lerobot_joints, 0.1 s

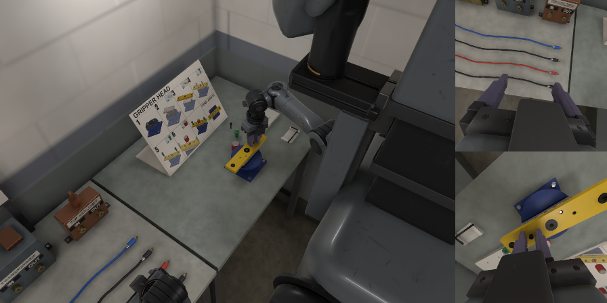R joints 28 23 18 52 -75 -79 -111, 509 -467 107, 0 0 -100, 36 93 0, 20. L joints -22 7 -7 136 10 -79 0, 399 237 255, 57 0 -82, 0 -100 0, 94. Torso joints 642. Base. Camera 57 343 1116, 38 -53 -76, -81 -58 0
{"right_j1.pos": 28.3, "right_j2.pos": 23.2, "right_j3.pos": 17.8, "right_j4.pos": 52.3, "right_j5.pos": -74.6, "right_j6.pos": -79.0, "right_j7.pos": -111.5, "right_grip.pos": 22, "left_j1.pos": -22.1, "left_j2.pos": 7.2, "left_j3.pos": -6.7, "left_j4.pos": 136.4, "left_j5.pos": 9.7, "left_j6.pos": -79.5, "left_j7.pos": 0.0, "left_grip.pos": 100, "t1.pos": 641.6, "forward.pos": 0.0, "left.pos": 0.0, "turn_left.pos": 0.0}

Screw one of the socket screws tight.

{"right_j1.pos": 28.2, "right_j2.pos": 23.1, "right_j3.pos": 17.9, "right_j4.pos": 52.4, "right_j5.pos": -74.6, "right_j6.pos": -79.0, "right_j7.pos": -111.4, "right_grip.pos": 1, "left_j1.pos": -22.1, "left_j2.pos": 7.1, "left_j3.pos": -6.6, "left_j4.pos": 136.4, "left_j5.pos": 9.6, "left_j6.pos": -79.5, "left_j7.pos": 0.0, "left_grip.pos": 100, "t1.pos": 641.6, "forward.pos": 0.1, "left.pos": 0.0, "turn_left.pos": 0.0}
